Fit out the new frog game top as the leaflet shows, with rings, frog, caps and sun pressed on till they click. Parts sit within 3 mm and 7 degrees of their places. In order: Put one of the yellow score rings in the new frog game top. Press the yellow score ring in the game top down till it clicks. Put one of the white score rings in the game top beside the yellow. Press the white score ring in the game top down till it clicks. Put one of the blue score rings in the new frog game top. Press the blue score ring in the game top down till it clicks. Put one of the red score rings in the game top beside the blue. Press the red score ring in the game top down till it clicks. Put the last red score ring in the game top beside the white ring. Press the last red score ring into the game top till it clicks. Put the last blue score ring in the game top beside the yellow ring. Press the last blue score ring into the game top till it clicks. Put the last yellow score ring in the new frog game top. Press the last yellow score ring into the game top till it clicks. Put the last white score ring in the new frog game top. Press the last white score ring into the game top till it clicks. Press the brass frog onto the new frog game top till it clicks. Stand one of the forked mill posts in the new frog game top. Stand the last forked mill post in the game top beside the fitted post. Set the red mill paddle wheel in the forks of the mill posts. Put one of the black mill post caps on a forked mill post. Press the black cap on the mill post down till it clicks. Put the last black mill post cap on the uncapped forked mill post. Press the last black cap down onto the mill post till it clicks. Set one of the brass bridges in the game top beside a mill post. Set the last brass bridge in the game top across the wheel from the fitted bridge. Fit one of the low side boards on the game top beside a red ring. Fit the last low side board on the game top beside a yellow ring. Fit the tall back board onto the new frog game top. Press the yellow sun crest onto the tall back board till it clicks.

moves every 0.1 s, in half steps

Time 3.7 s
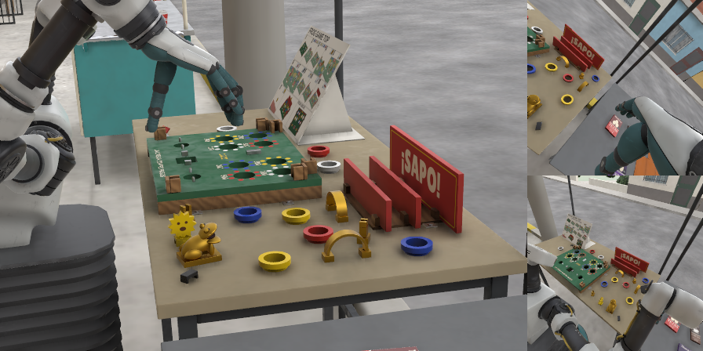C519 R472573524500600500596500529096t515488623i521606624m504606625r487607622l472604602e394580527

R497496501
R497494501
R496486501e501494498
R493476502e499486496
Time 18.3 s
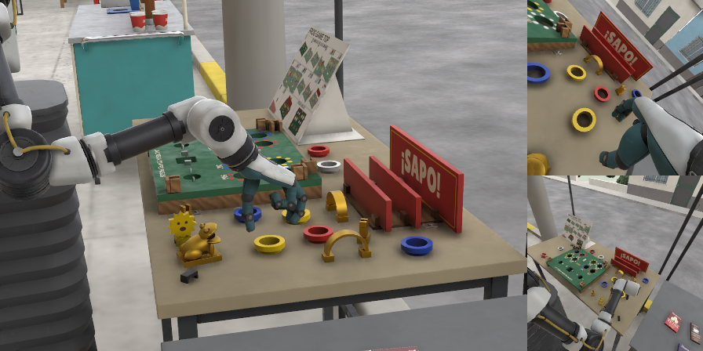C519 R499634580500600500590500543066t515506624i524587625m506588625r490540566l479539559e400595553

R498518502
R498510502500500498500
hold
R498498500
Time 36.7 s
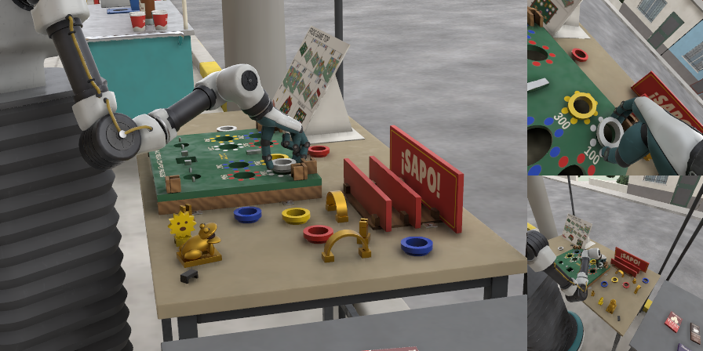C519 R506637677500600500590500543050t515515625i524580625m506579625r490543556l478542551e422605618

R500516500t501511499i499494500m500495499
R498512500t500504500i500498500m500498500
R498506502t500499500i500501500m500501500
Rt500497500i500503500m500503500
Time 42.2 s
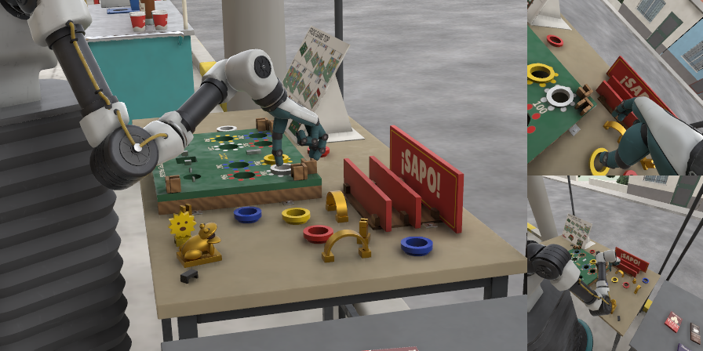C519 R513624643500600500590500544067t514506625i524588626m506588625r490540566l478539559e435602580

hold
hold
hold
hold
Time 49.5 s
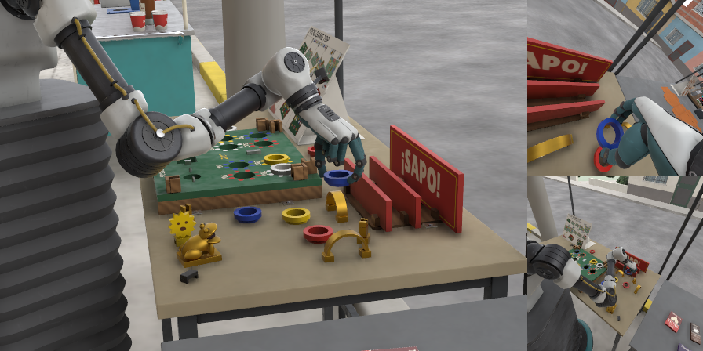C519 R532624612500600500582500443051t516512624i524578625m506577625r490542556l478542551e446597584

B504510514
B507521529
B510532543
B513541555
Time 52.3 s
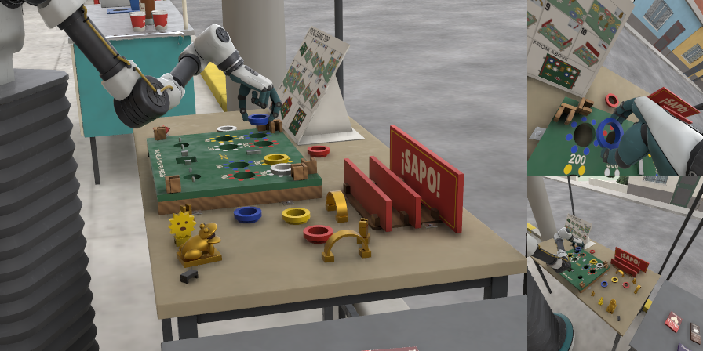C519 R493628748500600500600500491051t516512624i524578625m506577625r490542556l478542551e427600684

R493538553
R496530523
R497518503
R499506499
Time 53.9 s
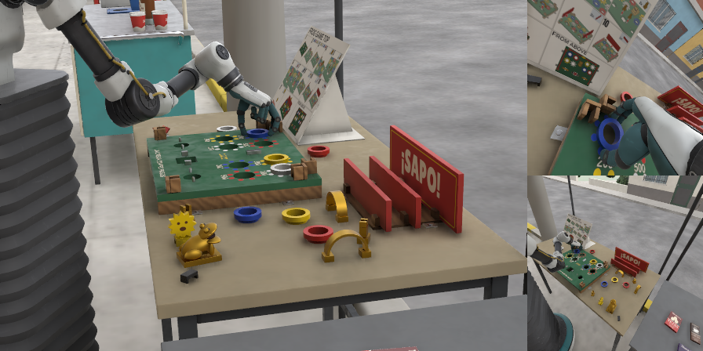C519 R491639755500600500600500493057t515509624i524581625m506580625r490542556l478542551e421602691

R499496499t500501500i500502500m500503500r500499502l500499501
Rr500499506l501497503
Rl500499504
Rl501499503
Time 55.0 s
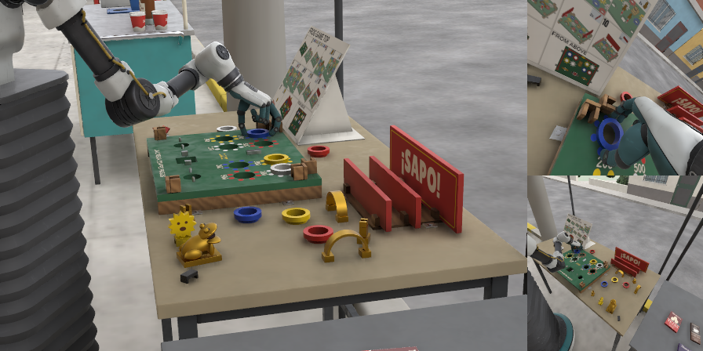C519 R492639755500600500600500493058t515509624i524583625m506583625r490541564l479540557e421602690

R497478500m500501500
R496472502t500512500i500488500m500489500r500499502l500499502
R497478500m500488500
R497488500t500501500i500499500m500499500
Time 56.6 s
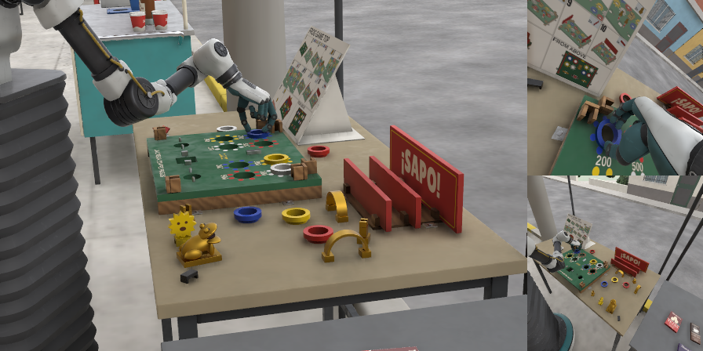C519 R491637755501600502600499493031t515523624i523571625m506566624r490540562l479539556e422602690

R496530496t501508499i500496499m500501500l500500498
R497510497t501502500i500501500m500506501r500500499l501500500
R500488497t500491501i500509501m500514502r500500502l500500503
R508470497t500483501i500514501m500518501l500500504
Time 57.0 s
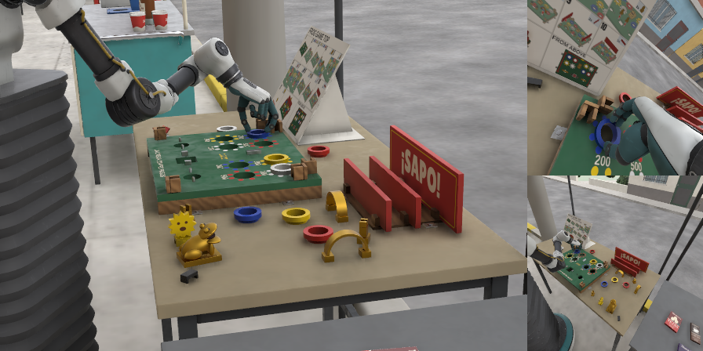C519 R491636755499600500600501493042t515520624i524577626m506576625r490540562l479539556e422602690

R518458495499498499500i500515500m500515500r500500502
R545464486500492497500t500490500r500500502
R572478476501484499500i500503500r500500502l500500501
R600492469500480500500r500500502l500500501
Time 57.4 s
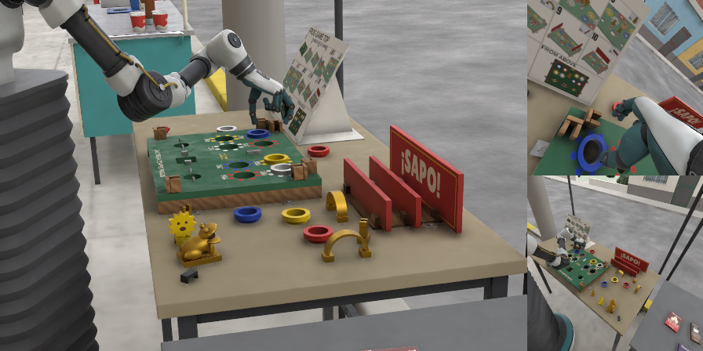C519 R502631752500600500600500500067t515506625i524588626m506588625r490540565l479539559e429598687

R611500466500478500500
R611504466500478500500i500499500
R606504466501480499500
R588504471501482499500
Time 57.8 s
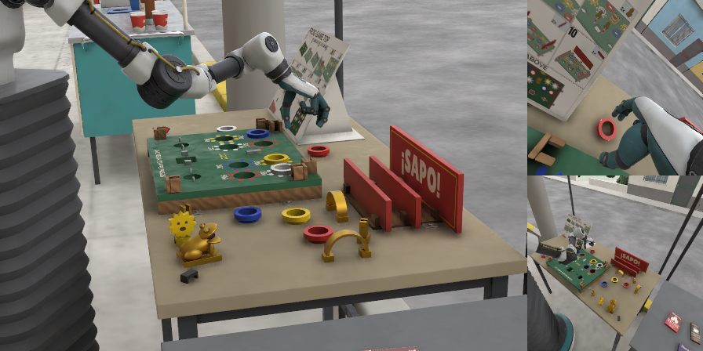C519 R524633745499600500599501514067t515506625i524587626m506588625r490540565l479539559e441589684

R564506480501488499500
R533512490501492499500
R511516497
R499512499
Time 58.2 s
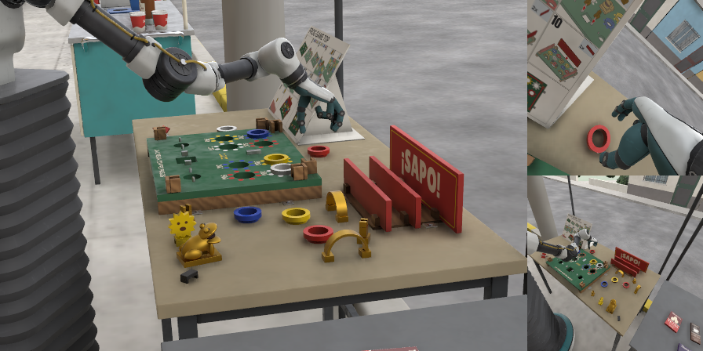C519 R531636743500600500598500519067t515506625i524587626m506588625r490540565l479539559e444586686

R496506499
hold
hold
hold
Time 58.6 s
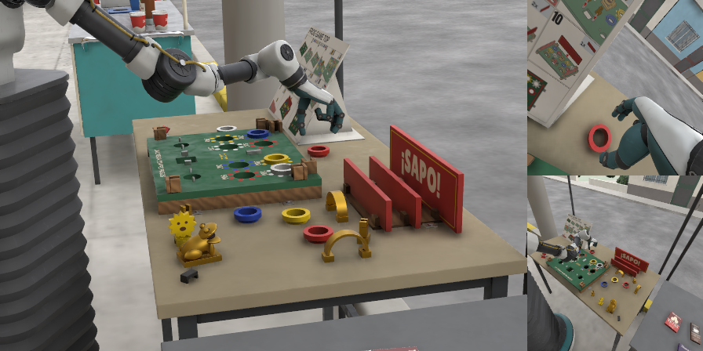C519 R530637743500600500598500519067t515506625i524587626m506588625r490540565l479539559e443586686

R497524500499500499500
R494550500i500501500
R494562500t500505500i500498500m500498500r500501500
R496550499t500504500i500496500m500495500r500501501
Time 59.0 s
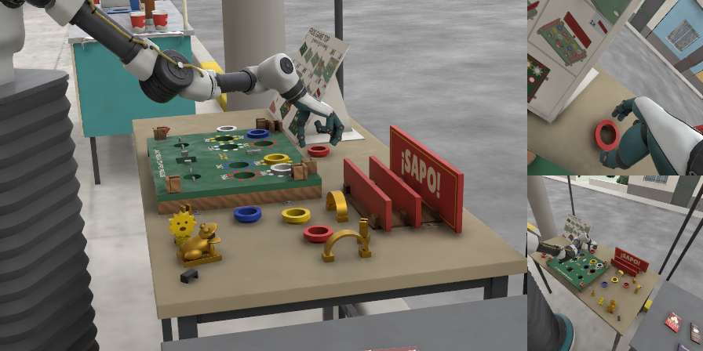C519 R530646743500600500598500519064t515508625i524586626m506587625r490540565l479539559e441588690

R499528499t500504500
R496512499t500504500i500496500m500495500
Rt500504500i500496500m500495500
Rt500504500i500495500m500495500
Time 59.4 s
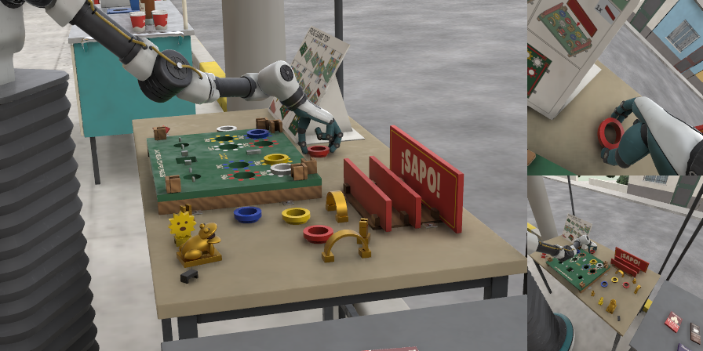C519 R530650743500600500598500519054t515512625i524581626m506581625r490541566l479539559e440588692

R497496497500502500500t500499500i500495500m500501500
Rt500500499i500500499m501500500
Rt500506500i500499500m500497500r500500499l500500499
Rt501513499i499496500m500494499r500500497l500500497
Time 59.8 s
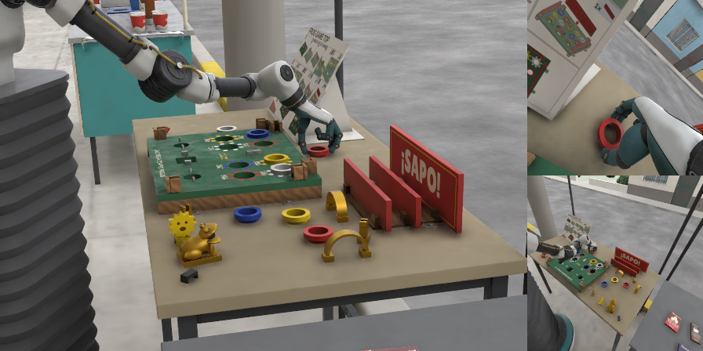C519 R530650743500600500598500518053t515512624i524580625m506580625r490541566l479539559e440588692

Rt501516499i499493500m500493499l501500497
Rt501514498r500500497
R499490499t501515498i500491499m500491498r500500497l501501498
R497468500l501500498
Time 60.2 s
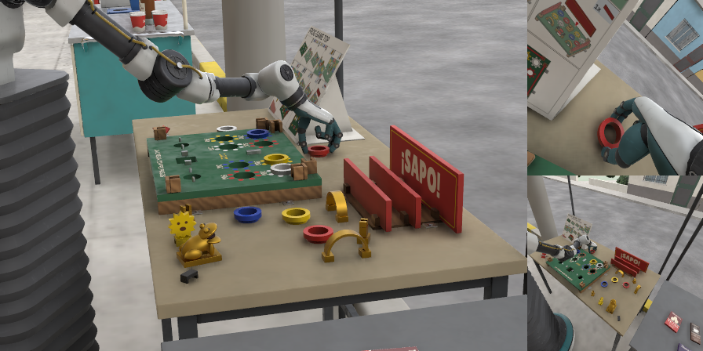C519 R530649743500600500598500518051t515514624i524580626m507580625r490541562l479540556e441588692

R493440499r500500497l500500498
R478414494i499492499l500500498
R457404488r500500497l500500498
R425422481
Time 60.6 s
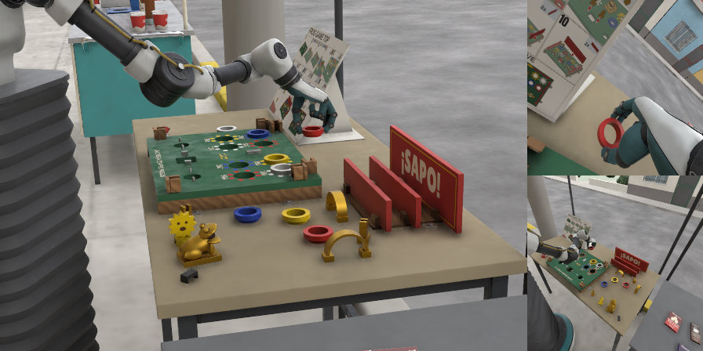C519 R525634742501600500598499518051t515513624i524579626m506579625r491540559l479540553e443588682

R397454477500498500500r499501498l500501498
R378484474
R377500472
R395508476r500501499l500501499
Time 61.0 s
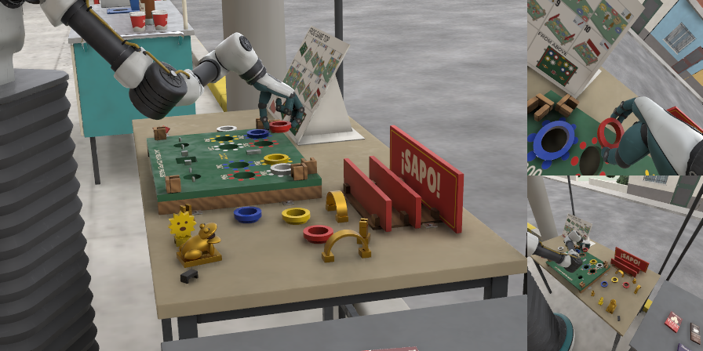C519 R503631737501600500598499519051t515513624i524579626m506579625r490541557l479541551e440590663

R418512483
R451516491
R479520497r500501499
R494516500
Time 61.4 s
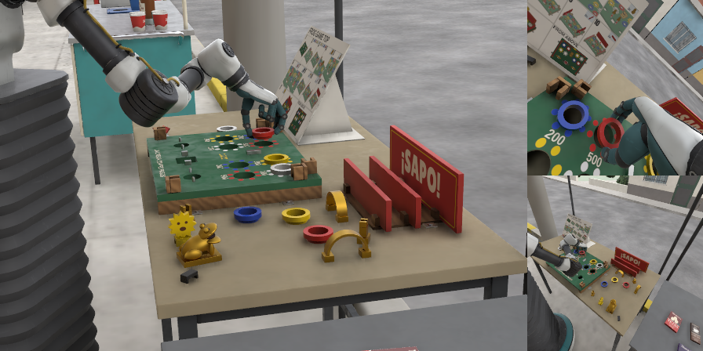C519 R495634735501600500598499519051t515513624i524579626m506579625r490542556l478541551e436592657

R499510501
hold
hold
hold
R499504501
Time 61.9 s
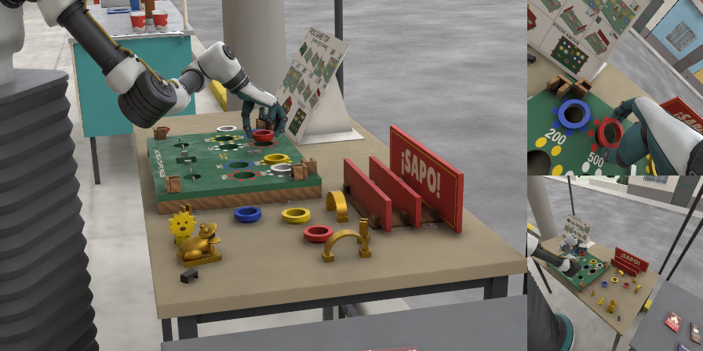C519 R495635736501600500598500519051t515513624i524579626m506579625r490543556l478541551e435593658

R497512503500500503500
R497516503
R499514501t500511499i499494499m500494499
R499510501t500504500i500498500m500498500
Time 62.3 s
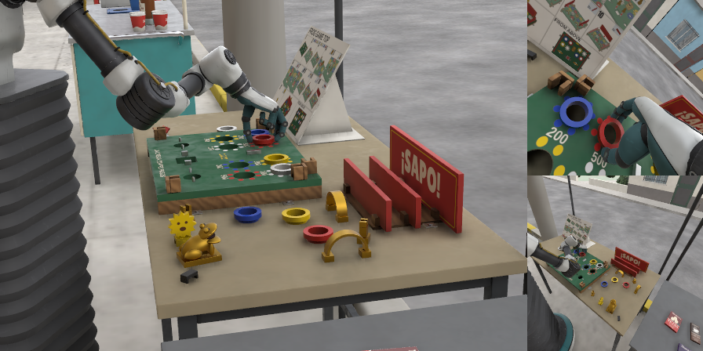C519 R495639736499600500598501519051t515513624i524579625m506579625r490543556l478541551e434594659

R499506501t500499500i500501500m500501500
Rt500497500i500503500m500503500
Ri500503500m500503500
hold
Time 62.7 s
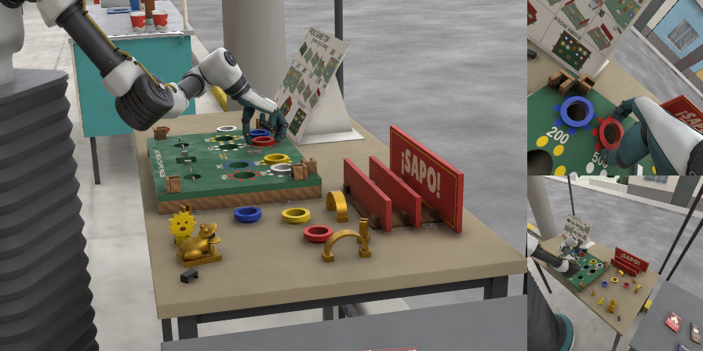C519 R495639736499600500598501519057t515510624i524582625m506582625r490543556l478541551e433595659

Ri500502500m500502500
hold
R499492499
R499480499500500497500
R499474499t500512500i500488500m500488500r500498510l501498509
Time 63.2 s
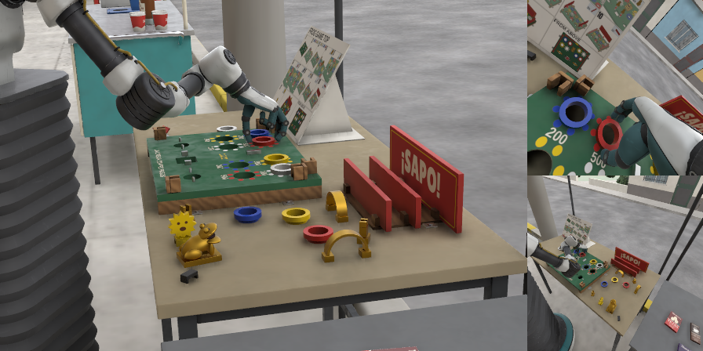C519 R495638736500600500598500518058t515510624i524583625m506583625r490542556l478541551e434594658

R497480500t500505500i499498500m500498500
Rt500503500i500497500m500497500
Rt500504500i500495500m500495500
Rt500504500i500495500m500495500
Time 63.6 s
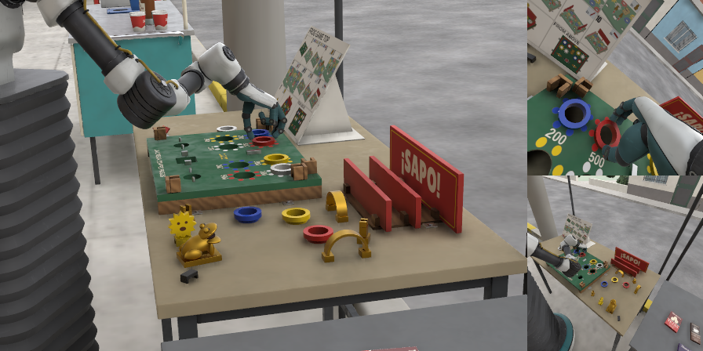C519 R495636736500600500598499519042t515518625i524575626m506575625r490541566l479539560e435593658

Rt500504500i500494500m500495500
R497504500i500498500m500499500
R496514499t501507499i499495499m500496499r500500499l500500499
R494524497t500503500i500498500m500499500r500499500l500499500
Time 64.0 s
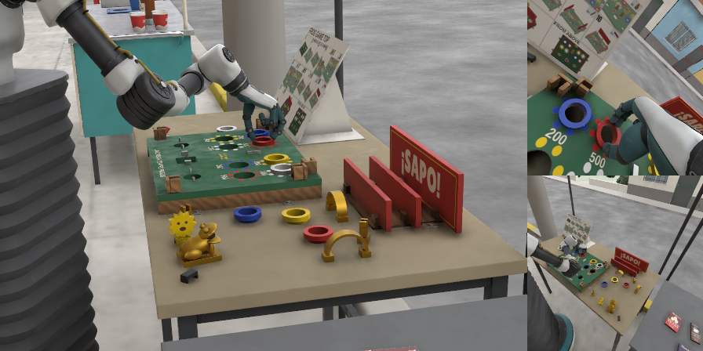C519 R495637736501600501598499519036t515521625i523571625m506571625r490541565l479539559e434594658

R493532496t501508498i500495499m500497499r500500499l500500499
R493538496t501513497i500493499m500495499r500500497l500500497
Rl501500497
Rt501513498i499491499r500500497l501501497
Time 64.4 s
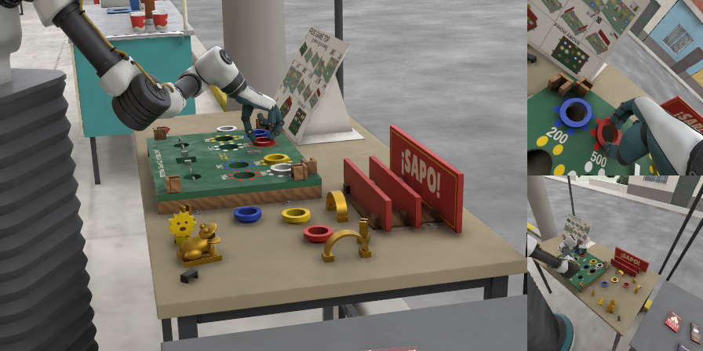C519 R495637736503600502598496519033t514522624i524573625m506566624r490540563l479539557e433595658

Rr500500497l501501498
Rt502511498i499492499l500500498
R496532496t502510498m500501500r500500498l500500498
R496514496t502504500i500498500m500506501r499500500l501500500
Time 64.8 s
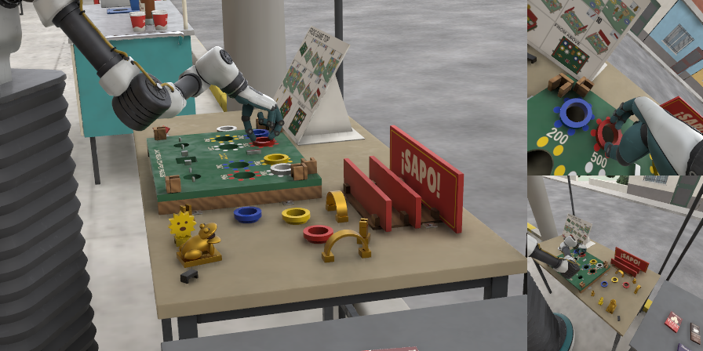C519 R495637736503600502598497519033t513522624i523573625m506567624r490540560l479540554e433595658

R497492497t502493501i501507501m500515502r500500503l500500503
R499460499t501485500i500514500m500519501r500500504
R500430500t501484500i500515500m500516500
R499426501t500490500m500508500r500500502l500500502
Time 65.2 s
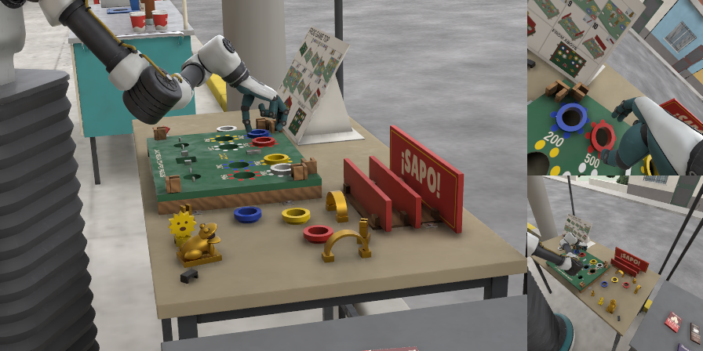C519 R495629736501600500598499519063t515508624i524586625m506587625r490540564l479540557e438591656

R496446502i500503500r500500502
R496468502r500500502l500500502
R499484501
hold
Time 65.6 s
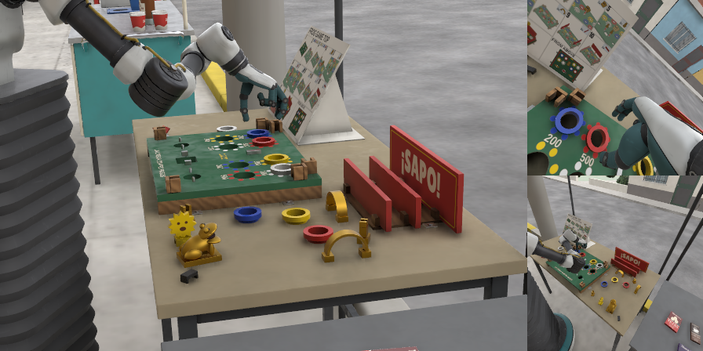C519 R495624736501600500598499519067t515506624i524588625m507588625r490540566l479540559e442586655

R499496501
hold
Rl500499500
hold
hold
R499498501
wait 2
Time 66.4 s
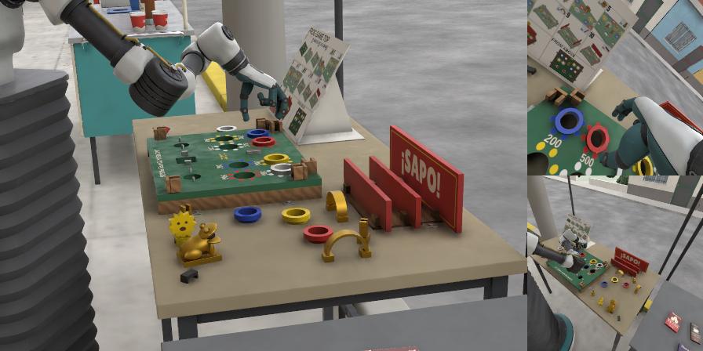C519 R495624736500600500598500519067t515506624i524588625m507588625r490540566l478539559e442586655

R499498501
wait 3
B499500497
B495498486
B489497471
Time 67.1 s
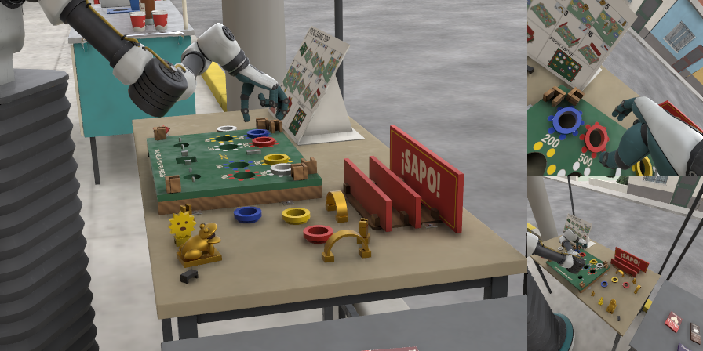C519 R496624733500600500599500517067t515506624i524588625m507588625r490540566l478539559e441586653

B483495456
B478494445
B474493435
B472493429
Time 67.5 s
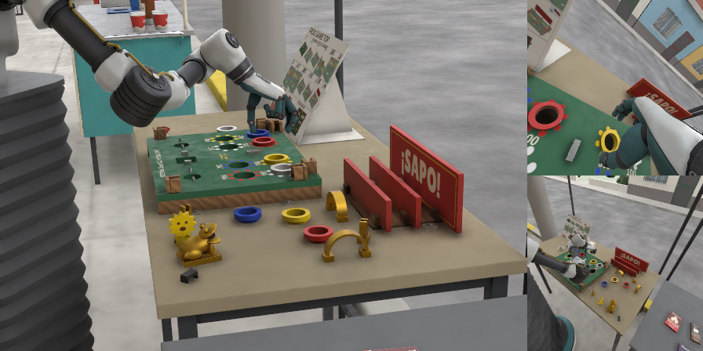C519 R500624699500600500600500502067t515506624i524588625m507588625r490540566l478539559e434586629

B471493426
B470493425
B472493430
B476494437
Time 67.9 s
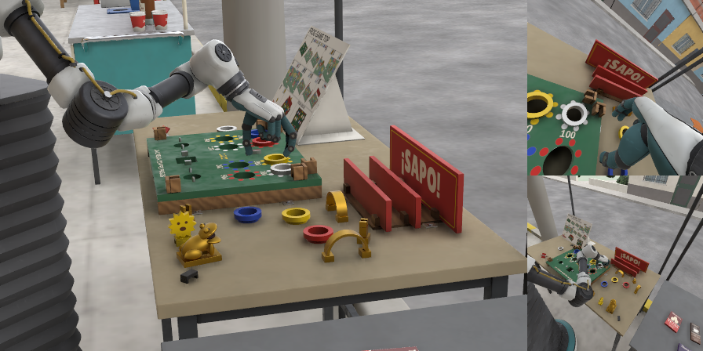C519 R497624652500600500598500480067t515506624i524588625m507588625r490540566l478539559e417586598

B480495447
B484496459
B490497474
hold
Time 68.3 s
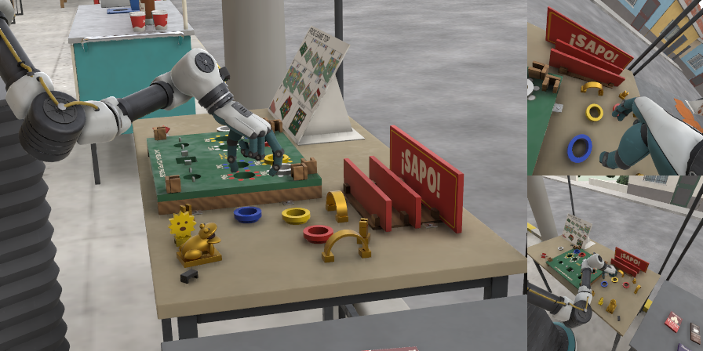C519 R490624625501600500595499468067t515506624i524588625m506588625r490540566l478539559e405587582

hold
hold
R516504491500496500500 B500500499
R532510474500492500500
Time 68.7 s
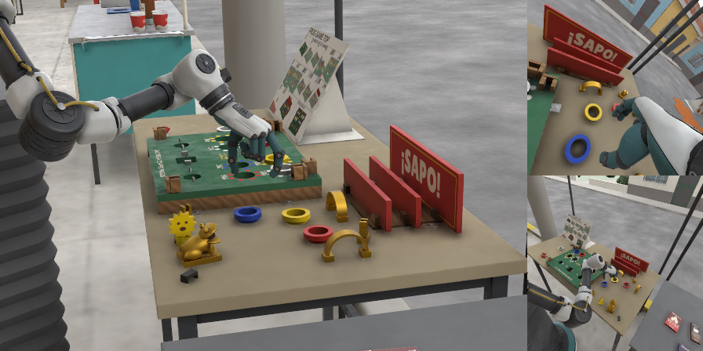C519 R492625625500600500595500469067t515506624i524588625m506588625r490540566l478539559e405586581

R554520459500486500500
R570526452500484500500
R579530448500482500500
R583532449500480500500
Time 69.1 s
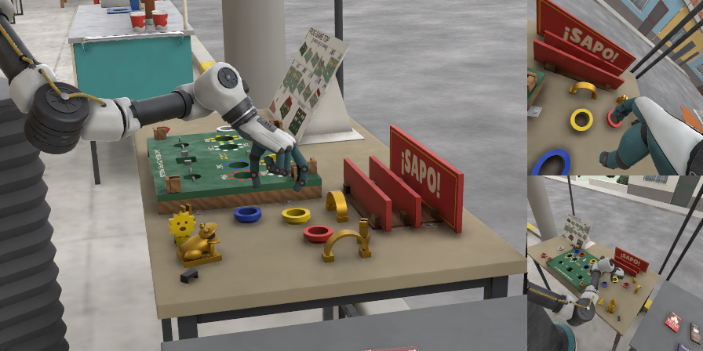C519 R504630615499600500598501478067t515506624i524588625m506588625r490540566l478539559e409582581

R581530450500480498500
R574528453500482498500
R558520462498486498500
R539512474498490498500
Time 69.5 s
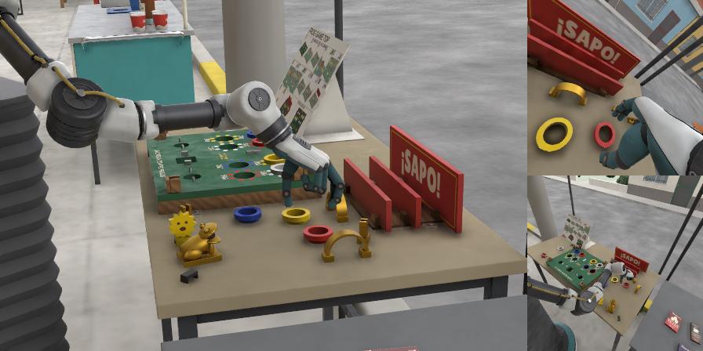C519 R519636606499600500600501490067t515506624i524588625m506588625r490540566l478539559e415582588

R520504486
R505500495
R500498502500500500500
R498498502
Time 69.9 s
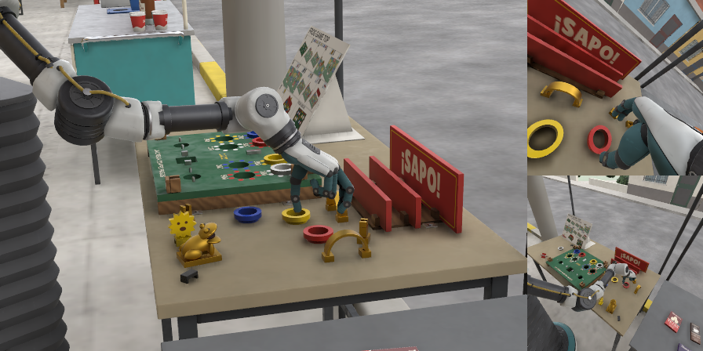C519 R522637604500600500600500493067t515506624i524588625m506588625r490540566l478539559e417582591

hold
hold
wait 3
R496494501
hold
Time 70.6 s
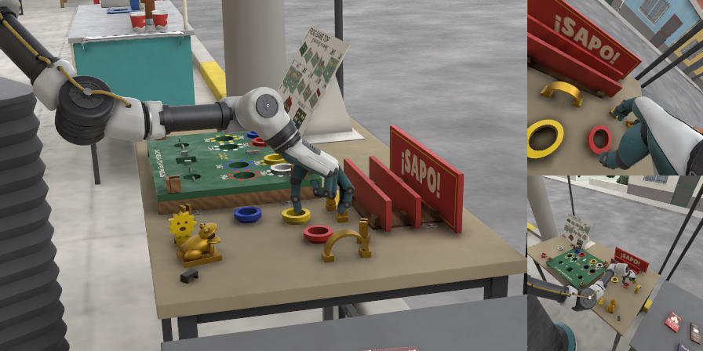C519 R521637604500600500600500493067t515506624i524588625m506588625r490540566l478539559e417582591

hold
hold
R494524499
R492550498i500499500
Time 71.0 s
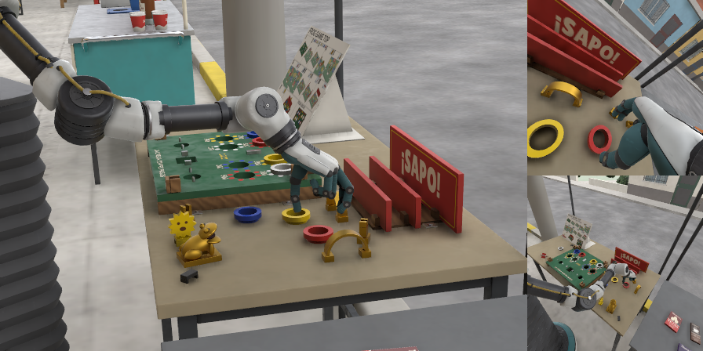C519 R521638604500600500600500493067t515506624i524588625m506588625r490540566l478539559e417583591

R492562500t500505500i500497500m500497500r500500499
R496548499t500504500i500495500m500495500r499500500
R498530500t500504500i500495500m500495500r500500501
Rt500504500i500495500m500495500r500500501
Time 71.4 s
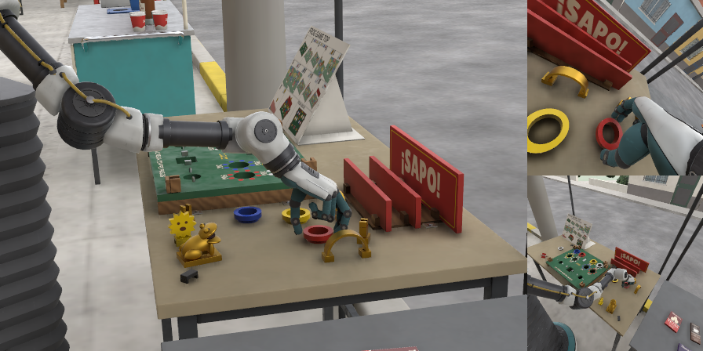C519 R521649604499600500600501493058t515510625i524583625m506583625r490540566l478539559e417586597

R498498502t500504500i500495500m500495500
Rt500504500i500495500m500495500
Rt500499500i501500500m500495500
Rt500503500i500499500m500499500r500500499
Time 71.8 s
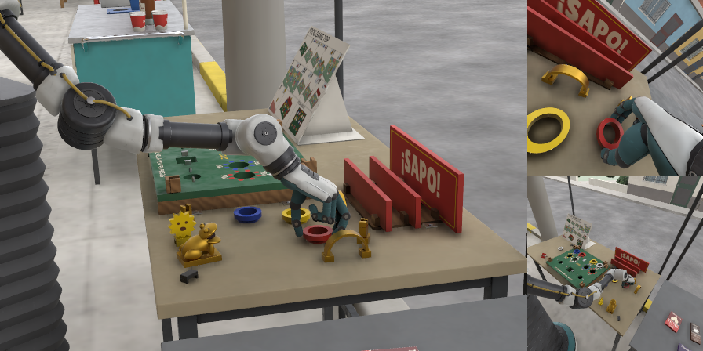C519 R521649604500600500600500493053t515511625i524580625m506579626r490540566l478539559e417586597

Rt501510499i499497500m500497499r500500498l501501498
Rt501516498i499493499m500495498r500500497
Rm500494498r500500497l501501497
R498484502t500515498i500491499m500492498r500500497
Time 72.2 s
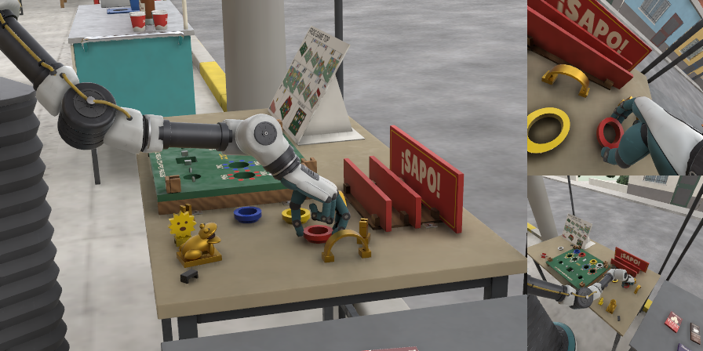C519 R521649604500600500600500492051t515513624i524580625m506579625r490540564l479540557e417586597

R495462505r500500497l500500498
R484444525i499491499r500500497l500500498
R467442554r500500497l500500498
R453450584
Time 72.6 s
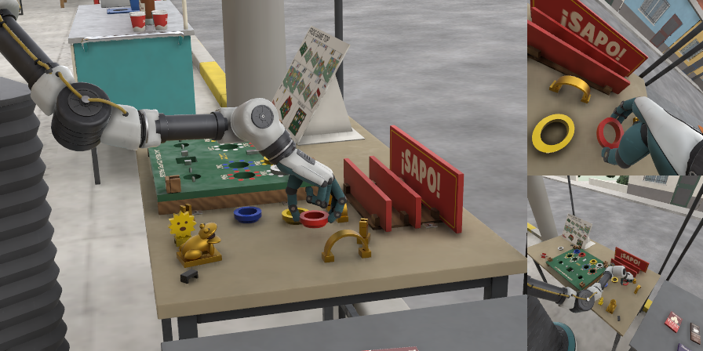C519 R518641608500600500600500492050t515513624i524579625m507579625r490540560l479540554e414586592

R445460599t501515498r500501497l500501498
R442470606
R441478608
R443480608r500501499l500501498
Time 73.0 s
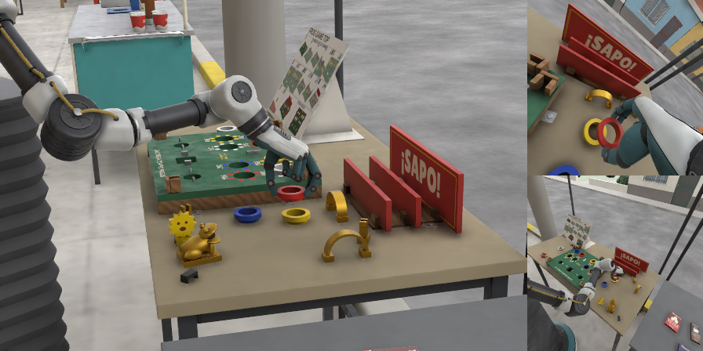C519 R508635628500600500600500492050t515513624i524579625m507579625r490541557l478541552e409592595

R443480608
R442480606500500500500
R442478606r499501499
R442480606
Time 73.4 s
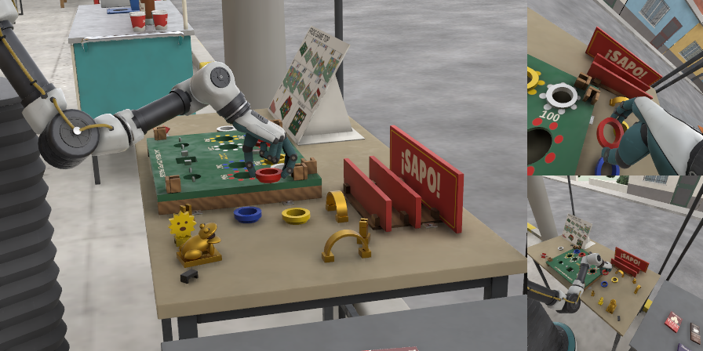C519 R497632649500600500600500492050t515513624i524579625m507579625r490542557l478542551e404601611

R444482606
R445492599
R452502588
R465514564
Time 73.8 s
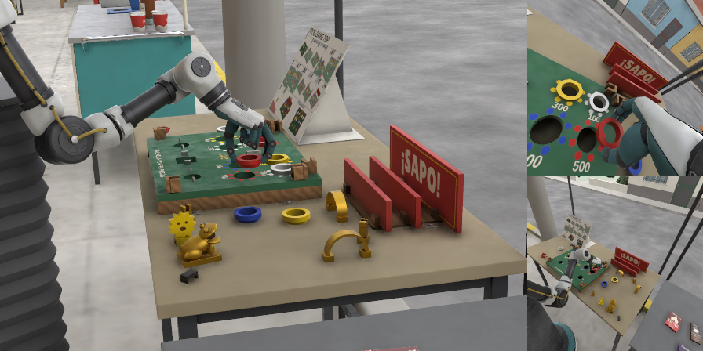C519 R486630668500600500600500492050t515513624i524579625m507579625r490542556l478542551e396606631

R480526535
R492524510
R498516500
hold
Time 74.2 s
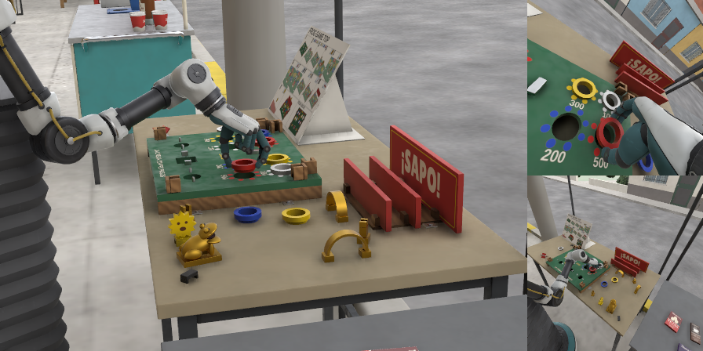C519 R484635673500600500600500492050t515513624i524579625m507579625r490542556l478542551e393607635

R498500500
hold
hold
hold
R496502501
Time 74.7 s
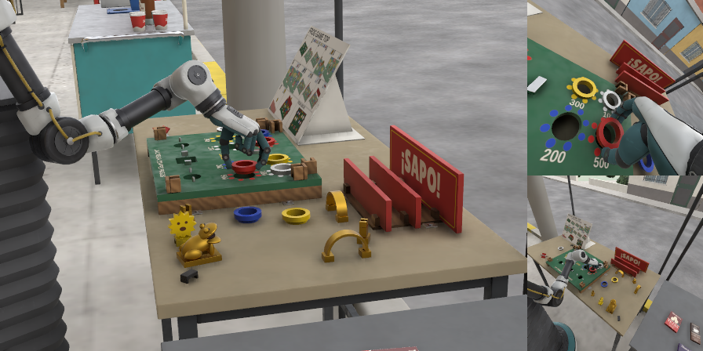C519 R484636673500600500600500492050t515513624i524579625m507579625r490542556l478542551e393607635

R494506499502500498500
R494512499
R496514499t501511499i499494499m500494499r500501500
R498512502t500504500i500498500m500498500r500501500
